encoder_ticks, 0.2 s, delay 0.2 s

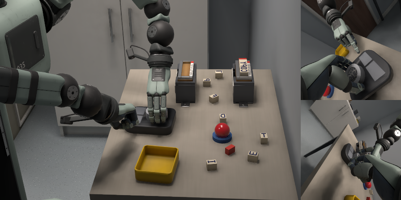R joints 120 44 48 123 15 -5 -104, 432 -60 34, 24 13 -96, 3 99 14, 0, tips 28 65 80, 23 90 104, 5 34 53, -9 32 50. L joints 140 -8 -3 110 -43 -10 -55, 460 51 41, 0 0 -100, -28 96 0, 62, tips 13 -3 104, 18 -78 105, 4 -77 105, -10 -77 102. Torso joints 613. Base. Camera 895 -973 716, -35 79 -50, 93 37 -6
3416,2550,2592,3448,2215,1986,869,0,28,65,80,23,90,104,5,34,53,-9,32,50,3635,1962,2018,3299,1562,1929,1425,62,13,-3,104,18,-78,105,4,-77,105,-10,-77,102,613,0,0,2048

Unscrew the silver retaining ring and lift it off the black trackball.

3392,2535,2589,3439,2200,2004,860,0,28,65,80,24,93,102,5,34,53,-9,32,50,3632,1963,2017,3296,1561,1928,1425,51,13,-6,104,18,-71,105,4,-69,105,-10,-69,102,612,0,0,2048
